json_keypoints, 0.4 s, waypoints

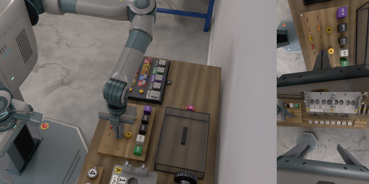R 382 -366 316, 0 0 -100, 0 -100 0, 128. L 518 -48 15, -1 0 -100, 99 11 -1, 4. Camera 798 -664 1085, -20 60 -77, 95 32 0
{"right": {"points": [382.1, -365.8, 436.0, 381.9, -291.6, 316.1, 381.8, -439.6, 315.9]}, "left": {"points": [518.6, -48.1, 134.6, 529.8, -47.0, 14.6, 506.2, -49.6, 14.7]}}

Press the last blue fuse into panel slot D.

{"right": {"points": [382.1, -365.6, 435.9, 382.0, -291.6, 315.9, 381.9, -439.6, 315.9]}, "left": {"points": [519.3, -33.1, 167.1, 528.6, -32.2, 47.1, 508.7, -34.4, 47.2]}}
